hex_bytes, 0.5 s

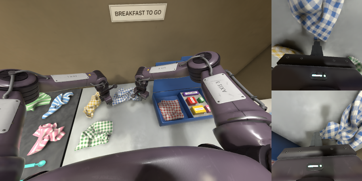R 41 645 407, 0 100 0, -80 0 60, 0. L -214 646 375, 0 100 1, 57 0 -82, 0. Base. Head -8 52. Camera 667, 0 79 61, 100 0 0

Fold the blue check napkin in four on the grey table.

7F083A6BF800800800AC382F83F6BC7ED7FB461AC3800800800800800
